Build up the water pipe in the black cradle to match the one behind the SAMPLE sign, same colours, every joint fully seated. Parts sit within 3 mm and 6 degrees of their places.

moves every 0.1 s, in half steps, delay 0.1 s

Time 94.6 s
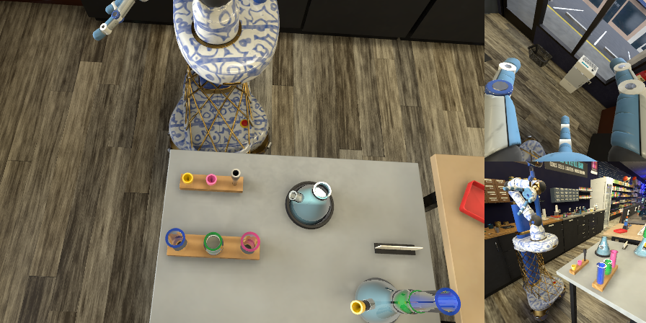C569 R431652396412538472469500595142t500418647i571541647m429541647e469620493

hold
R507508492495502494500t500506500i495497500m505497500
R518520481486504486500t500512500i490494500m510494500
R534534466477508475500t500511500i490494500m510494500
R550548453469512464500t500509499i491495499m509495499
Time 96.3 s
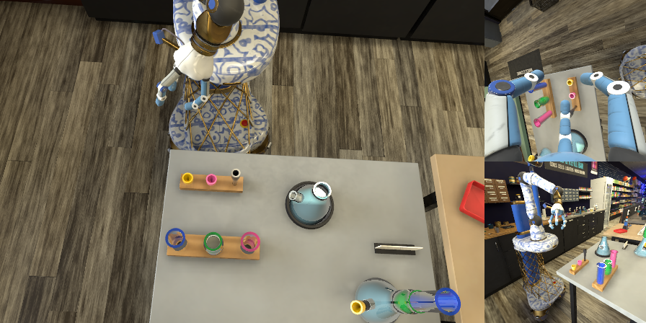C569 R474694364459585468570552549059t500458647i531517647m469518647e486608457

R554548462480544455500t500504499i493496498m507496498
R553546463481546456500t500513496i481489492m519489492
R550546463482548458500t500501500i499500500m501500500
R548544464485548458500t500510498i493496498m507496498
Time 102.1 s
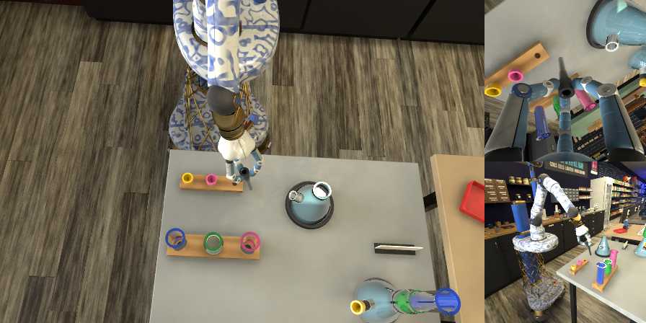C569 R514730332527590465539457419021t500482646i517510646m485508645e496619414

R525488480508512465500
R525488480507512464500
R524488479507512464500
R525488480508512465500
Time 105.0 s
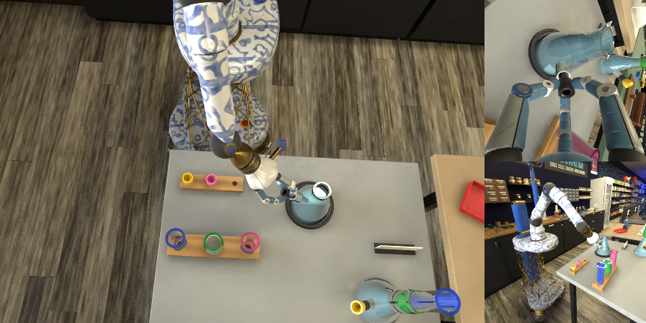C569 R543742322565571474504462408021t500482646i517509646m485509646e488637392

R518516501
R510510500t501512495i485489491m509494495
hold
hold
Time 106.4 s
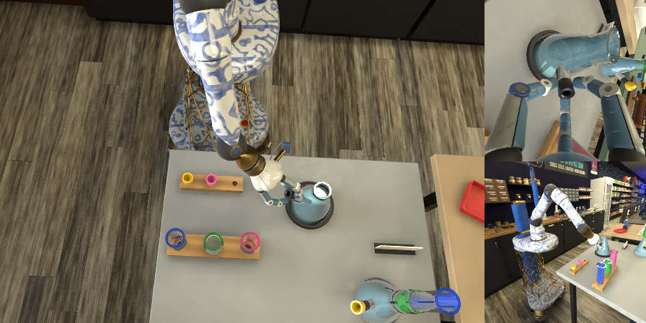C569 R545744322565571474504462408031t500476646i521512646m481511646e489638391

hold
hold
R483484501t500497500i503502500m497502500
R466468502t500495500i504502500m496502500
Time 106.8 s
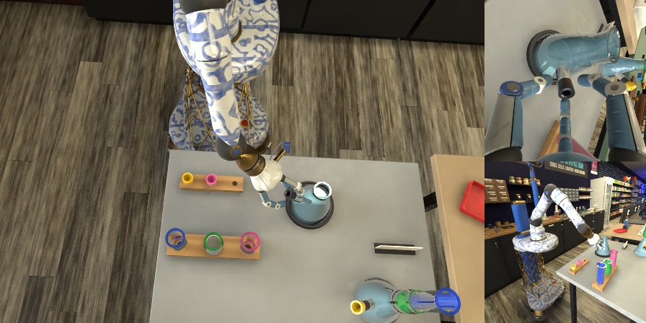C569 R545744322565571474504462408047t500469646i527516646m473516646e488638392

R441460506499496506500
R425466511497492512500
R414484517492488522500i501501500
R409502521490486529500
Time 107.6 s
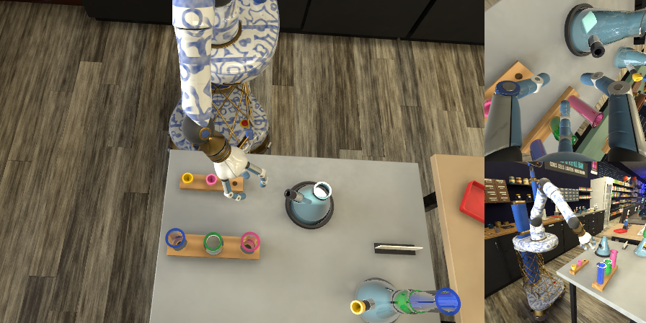C569 R513740328547584473529457415056t500464646i531518646m469518646e485627402

R411518522487482536500e498488517
R409518521487484536500e494488515
R408518522487484536500e491490515
R409518524489484534500e488492514
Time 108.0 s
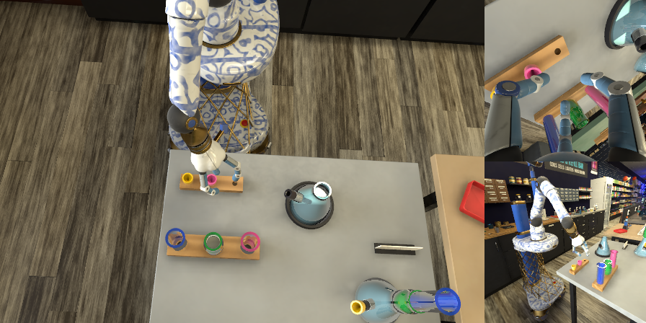C569 R494743333530591470549459423056t500464646i531518646m469518646e483625406

R412518524488484533500e484494512
R416518520489484531500e480496511
R438524516491488525500e478504502
R466528509496494514500e479508493
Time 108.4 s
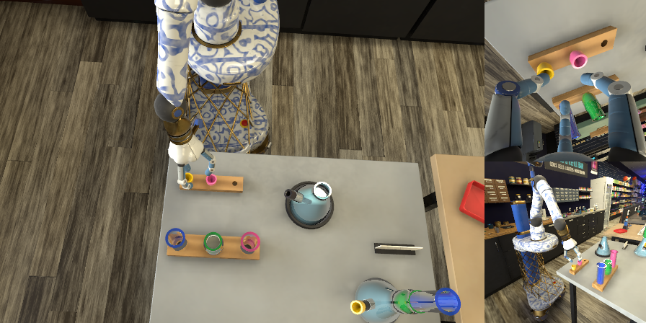C569 R475747337513593465566465433056t500464646i531518646m469518646e478624408

R485520504498498507500
R494508502
R498502501
hold
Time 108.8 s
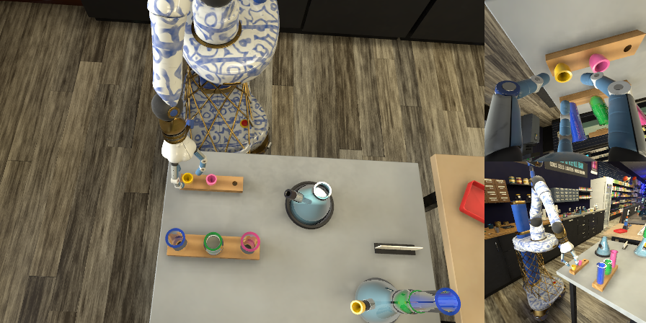C569 R472751338510593464569467435056t500464646i531518646m469518646e476625407

hold
hold
hold
R502518499t500504500i497498500m503498500
R502536499t500503499i496497499
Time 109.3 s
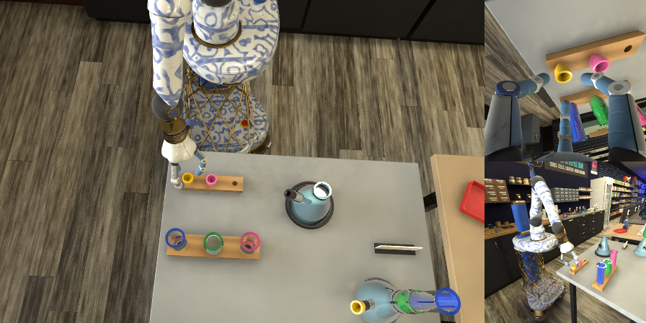C569 R472751338510593464569467435056t500464646i531518646m469518646e475626406

R502544499t500501500i499499500m501500500
R500538500t500501500i498499500m501500500
R500522500t500506499i493496498m506496498
R500508500t500499500i499500500m500500501
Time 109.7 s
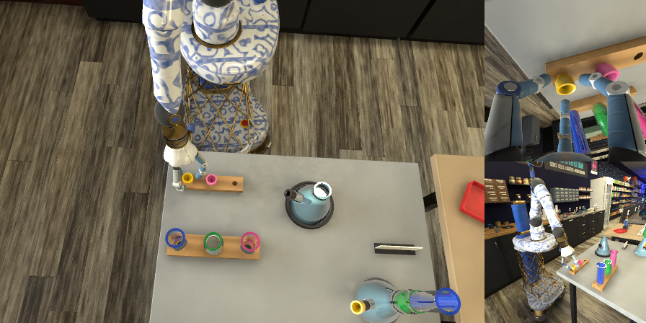C569 R473759338510593464569467435049t500467646i528516646m472517646e470631402

Rt500503500i494497499m506497499
Rt500498501i503502501m498501501
Rt500499502i500500501m501500501
Rt500505501i496498501m504497501
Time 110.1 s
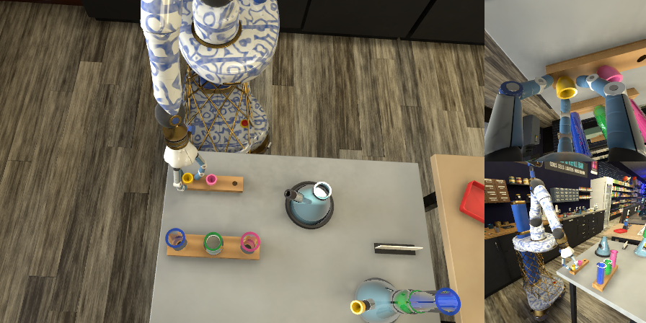C569 R473760338510593464569467435043t500470646i525515646m474515646e470631402

Rt500510501i491495501m509495501
Rt500511500i490494500m510494500
Rt500502499i497498499m504498499
Rt500506497i491495495m509495495
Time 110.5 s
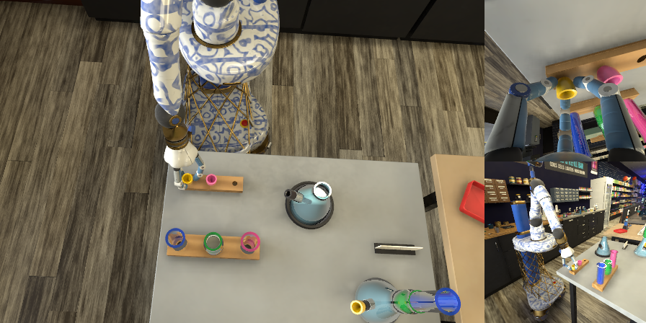C569 R473760338510593464569467435030t500478647i520512648m480511648e470631402

Rt500511494i485491491m515491491
Rt500513494i483491491m516491491
Rm515492493
Rt500512495
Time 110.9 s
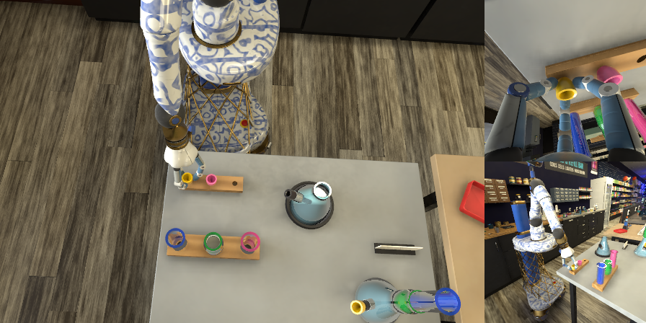C569 R473760338510593464569467435027t500478646i519511646m482510646e470631402

hold
hold
R500478500
R503456500
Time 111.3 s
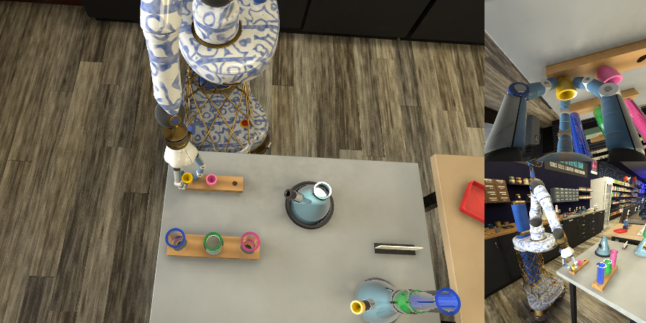C569 R473759338510593464569467435027t500478646i519511646m482510646e471630403

R512434499502506496500
R526424495505512491500
R543438489509518485500
R557460485509522480500
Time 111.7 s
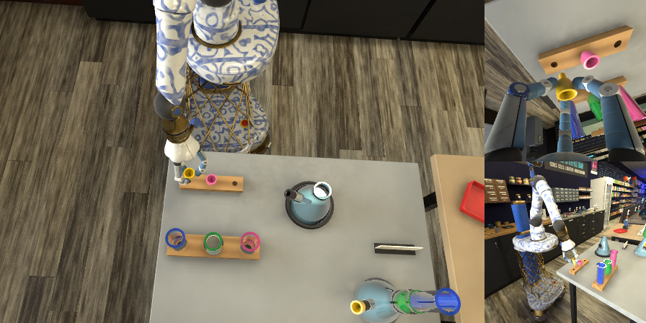C569 R478745337513593466562465429027t500479646i519511646m482510646e483623408

R562478482511526479500
R562484484513526477500
R564486485511526476500
R562486484510526477500
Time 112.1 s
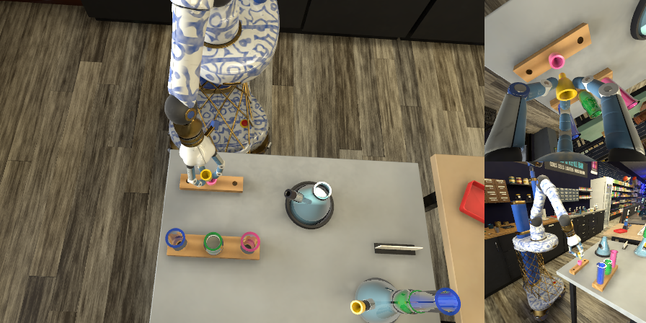C569 R491741333522593470541463417027t500479646i519511646m482510646e489623407

R563486483510526477500
R564486485510526477500
R562486484510526477500
R562488484510526477500e519506492
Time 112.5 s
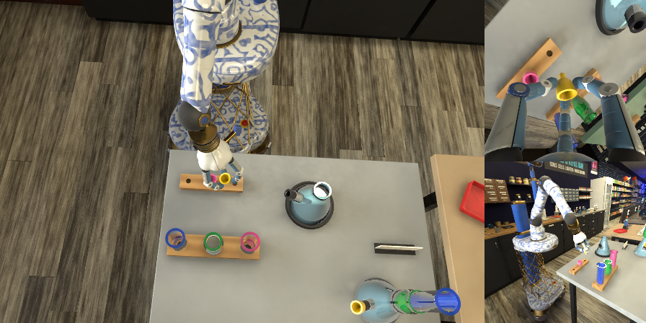C569 R504738330531591472518465408027t500479646i519511646m482510646e493624406

R562488484511526476500e519506492
R563488486510526474500
R563486486509526475500
R562486484510526477500
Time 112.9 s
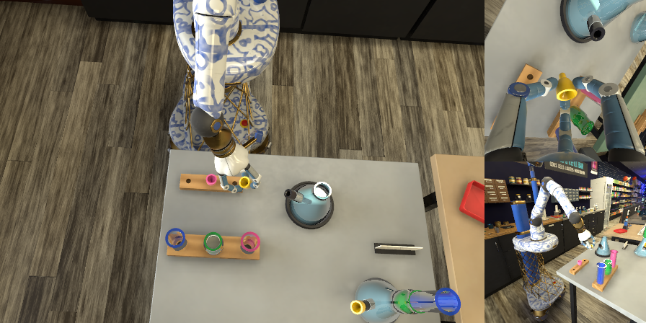C569 R518736327541587471494471404027t500479646i519511646m482510646e496625405

R562486484510526477500
R562486484510526477500
R553488489509522480500
R541492491508518484500
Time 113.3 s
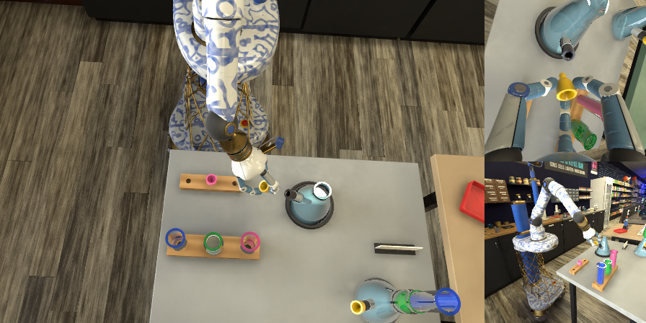C569 R530733324548582470473481406027t500479646i519511646m482510646e499626403

R523494494503510490500
R509496498
hold
R500500500
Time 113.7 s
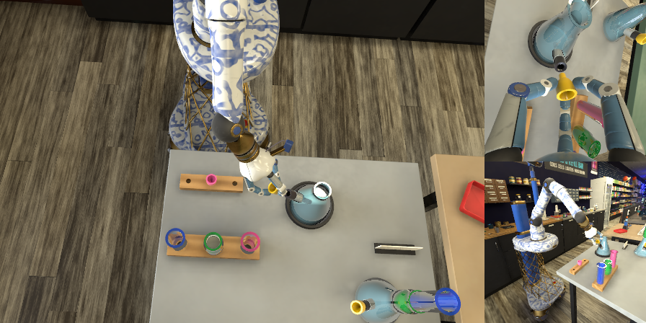C569 R533732323550581469468483407027t500479646i519511646m482510646e499627403

hold
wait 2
R509508498
R517516499499502498500
R520518499
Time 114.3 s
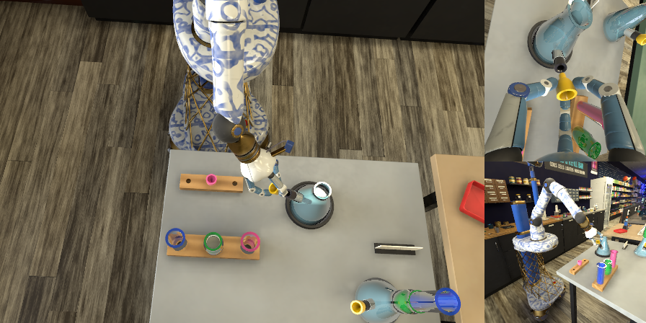C569 R535734322550580468468483407027t500479646i519511646m482510646e499628402

R517516499
R517514499
R517516499
R517518499
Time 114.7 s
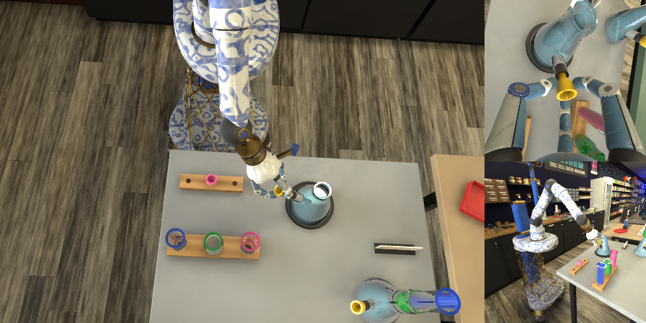C569 R539738322550580468467483407027t500479646i519511646m482510646e500629400

R517518499
R510510500
hold
R503504500t500510496i485490492m515493492
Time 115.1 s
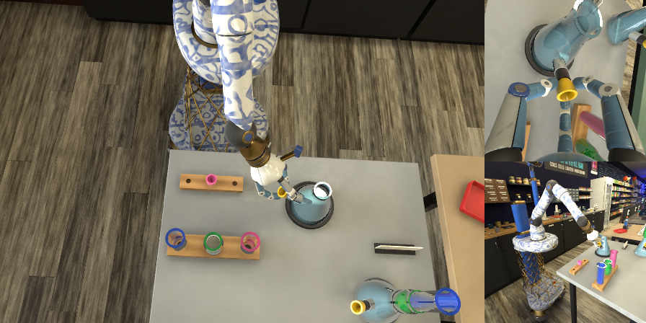C569 R541740322550580467467483407027t500479645i519511646m482511646e501630399

hold
Rt500508497i489492495m512494495
R502502499t500503499i496498499m504498499
R500500500t500499500i500501500m499500500
Rt500499500i501501500m499500500
Rt500498500i501501500m499501500
Rt500497500i502501500m498501500
Rt500494500i505502500m494503500
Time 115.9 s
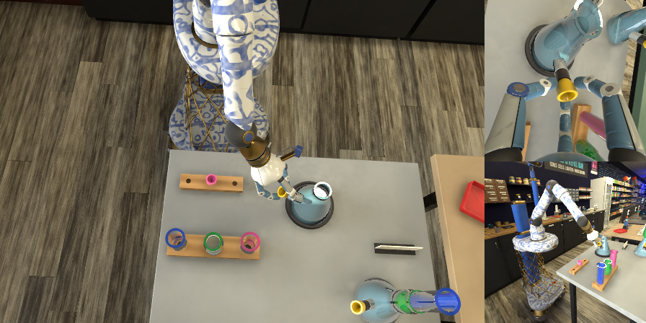C569 R541740322550580468467483407031t500477646i521513646m480512646e501630399

Rt500490501i509504500m490506500
Rt500491501i508504500
hold
Rt500497500m498501500
